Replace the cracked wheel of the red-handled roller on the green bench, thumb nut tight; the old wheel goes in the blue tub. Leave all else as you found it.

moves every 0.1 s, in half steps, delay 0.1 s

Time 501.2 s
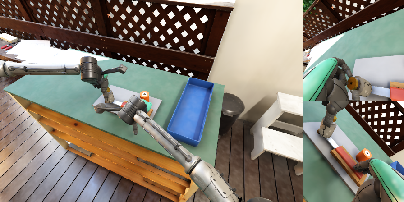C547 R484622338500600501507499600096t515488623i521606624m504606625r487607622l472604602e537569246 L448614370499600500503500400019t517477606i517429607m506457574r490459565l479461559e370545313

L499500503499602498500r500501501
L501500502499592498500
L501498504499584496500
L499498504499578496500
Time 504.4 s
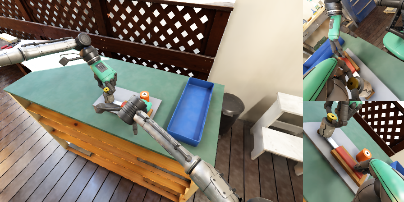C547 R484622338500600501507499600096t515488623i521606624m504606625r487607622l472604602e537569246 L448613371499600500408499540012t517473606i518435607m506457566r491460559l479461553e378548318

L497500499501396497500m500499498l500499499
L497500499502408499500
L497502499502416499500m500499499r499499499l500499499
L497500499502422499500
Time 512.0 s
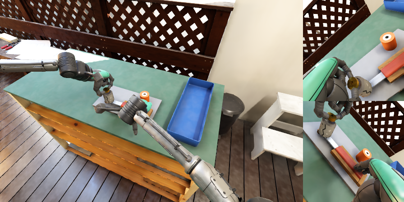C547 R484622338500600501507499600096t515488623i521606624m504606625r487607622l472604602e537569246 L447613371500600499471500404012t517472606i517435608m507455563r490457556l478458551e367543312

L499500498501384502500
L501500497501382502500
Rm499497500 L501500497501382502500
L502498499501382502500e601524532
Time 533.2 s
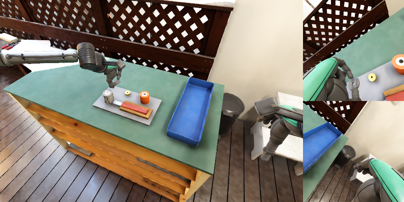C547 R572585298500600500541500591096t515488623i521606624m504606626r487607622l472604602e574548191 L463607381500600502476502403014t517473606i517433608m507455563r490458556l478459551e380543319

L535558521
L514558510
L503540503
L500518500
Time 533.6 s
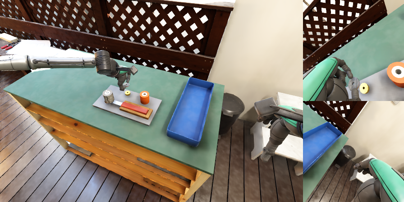C547 R572585298500600500541500591096t515488623i521606624m504606626r487607622l472604602e574548191 L467618384500600502476502403014t517473606i517433608m507455562r490458556l478458551e387548322

L499506498
hold
hold
L499516498
L499530498
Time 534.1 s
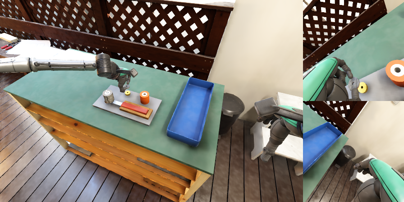C547 R572585298500600500541500591096t515488623i521606624m504606626r487607622l472604602e574548191 L467619384500600502476503403014t517473606i517433608m507455562r490458556l478458551e388548321

L499536498
L498532501
L500526500
L499520498t500497499i501505498r500499500
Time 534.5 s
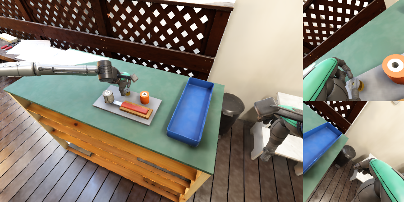C547 R572585298500600500541500591096t515488623i521606624m504606626r487607622l472604602e574548191 L467626384500600502476502403014t517473606i517433608m507455562r490458556l478458551e389551321

L499510498t500499500i500502500
L500504500t500501500i500499500r500501500
Lt500502500r500501500
Lt500502500i500498500
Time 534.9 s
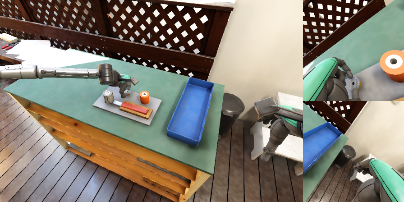C547 R572585298500600500541500591096t515488623i521606624m504606626r487607622l472604602e574548191 L467628384500600503476503403015t517474606i517432608m507455562r490458556l478458551e389552321

Lt500503500i500497500
Lt499505500i499495500m500501502r500500501l500501501
Lm500501506r500502503l500501503
Lr500501506l501502506
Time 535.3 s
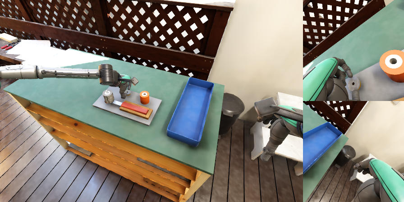C547 R572585298500600500541500591096t515488623i521606624m504606626r487607622l472604602e574548191 L467628384500600502476502403022t516478606i517428608m507456564r490458557l478459551e389552321

Lm500500506r500501504
Lm500500506r500500503l501500502
Lr500500502l500500502
Lm500500503r500500502l501501502
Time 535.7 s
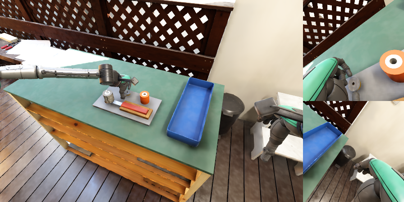C547 R572585298500600500541500591096t515488623i521606624m504606626r487607622l472604602e574548191 L467628384500600502476502403024t516480606i516427608m507456572r490460562l479460556e389552321

Lr500500502l501501503
Lr500500502l500500502
L500496500r500500502
L500478500m500500501
L499456498r500500501e488478502
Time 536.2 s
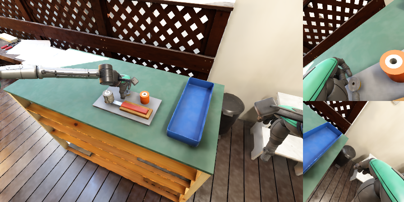C547 R572585298500600500541500591096t515488623i521606624m504606626r487607622l472604602e574548191 L467628384500600502476502403024t516480606i516427608m507456574r490460565l478461559e389551321

L494428496e479466501
L484412491
L463412479
L440430464498500501500
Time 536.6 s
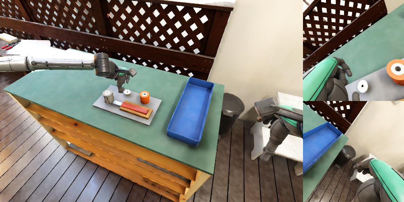C547 R572585298500600500541500591096t515488623i521606624m504606626r487607622l472604602e574548191 L465612383501600503476503403024t516480606i516427608m507456574r490460566l478461559e382544320

L426456454
L424478453
L439494460
L459498474
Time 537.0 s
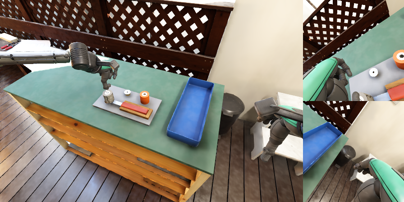C547 R572585298500600500541500591096t515488623i521606624m504606626r487607622l472604602e574548191 L451604373500600502476503403024t516480606i516427608m507456574r490460566l478461559e367541312

L481500488
hold
hold
hold
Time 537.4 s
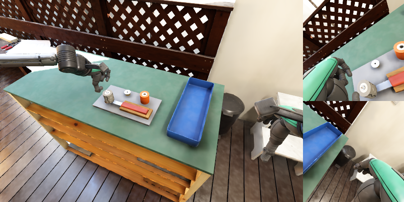C547 R572585298500600500541500591096t515488623i521606624m504606626r487607622l472604602e574548191 L447604371500600502476502403024t516480606i516427608m507456574r490460566l478461559e365540310

Lt501501504i500497506m499500504
Lt502509513i501487514m499496522
Lt502521517i503476516m498477542
Lt498528512i504476510m499446544
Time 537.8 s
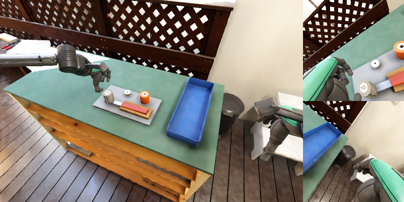C547 R572585298500600500541500591096t515488623i521606624m504606626r487607622l472604602e574548191 L447604371500600502476502403043t518490619i517412622m505452599r490460566l478461559e365540310

Lt498521504i506484502m499448527
Lt498511499i505493499m503463506
Lt499505499m502483500
hold
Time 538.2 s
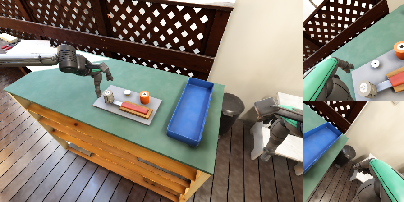C547 R572585298500600500541500591096t515488623i521606624m504606626r487607622l472604602e574548191 L447604371500600502476502403096t515511623i523398626m506397625r490460566l478461559e365540310

hold
Lm500499500
L500504500t500497501i500501500m500503500
L501518497t500492502i500506500m500508500
L503536497t500487501i500509499m500512499
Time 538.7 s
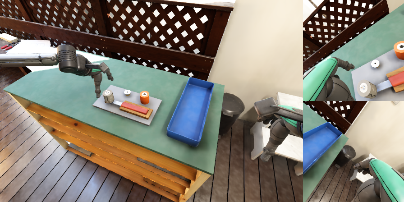C547 R572585298500600500541500591096t515488623i521606624m504606626r487607622l472604602e574548191 L447605371500600502476502403096t515511623i523401626m506395626r490460566l478461559e365540310

L504542499t500487501m500511500
L502540499t500490500i501508499m500512500
L499532498t500490500i501511500m500512500
L499524498t500490500i500506501m500511500
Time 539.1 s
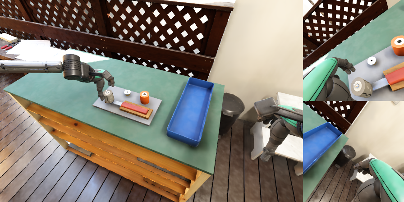C547 R572585298500600500541500591096t515488623i521606624m504606626r487607622l472604602e574548191 L448613370500600502476502403070t515496625i524411625m506411625r490460566l478461559e366543311

L500512500t500497500i500505500m500505500
Lt500498500i500503500m500503500
L500500500t500498500
Li500504500m500504500
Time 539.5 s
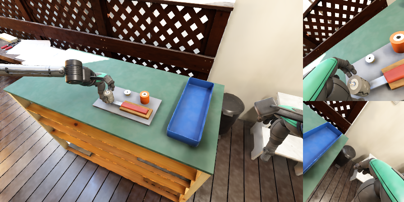C547 R572585298500600500541500591096t515488623i521606624m504606626r487607622l472604602e574548191 L448616371500600502476502403055t515489625i524419625m506419625r490460566l478461559e367543311

Lt500497500i500505500m500505500
Lt500496500i500505500m500505500
Lt500496500i500505500m500505500
Lt500496500i500505500m500505500
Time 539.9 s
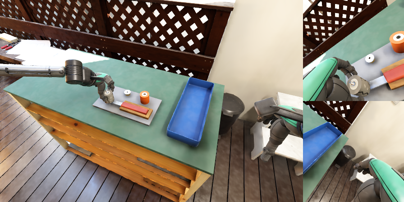C547 R572585298500600500541500591096t515488623i521606624m504606626r487607622l472604602e574548191 L448616370500600502476502403045t515485625i524425626m506425625r490460566l478461559e367543311

Lt500496500i500505500m500505500
Lt500495500i500505500m500505500
Lt500494500i500501500m500501500
Lt500494499i499503499m500502499
Lt500489498i499505499m500505498r500500497l501499498
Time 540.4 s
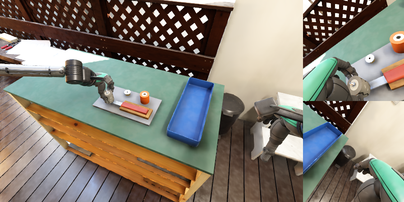C547 R572585298500600500541500591096t515488623i521606624m504606626r487607622l472604602e574548191 L448616370500600502476502403039t515482625i524428626m506428626r490460566l478461559e367543311

Lt501485497i499508498m500508497
Lt501486497r500500497l501500497
Lt501485497i499509498m500509498r500500497l500500498
Ll500500498
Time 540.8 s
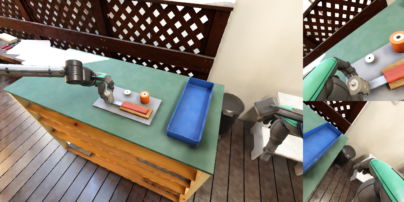C547 R572585298500600500541500591096t515488623i521606624m504606626r487607622l472604602e574548191 L448616370500600502476502403037t515481625i524429625m506429625r490460562l479460556e367543311

Lr500500497l500500498
L500496500
L500480500500504500500r500499497l501499498
L500460500500506500500
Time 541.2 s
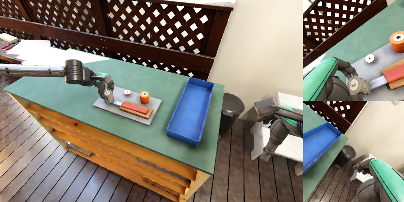C547 R572585298500600500541500591096t515488623i521606624m504606626r487607622l472604602e574548191 L448615371500600502475502403037t515481625i524429625m506429625r490460559l479460554e366543311

L499442498500508500500r500499498l500499498
L500434500500508500500
L500426500500510500500
L504422499500512500500r500499499l500499499
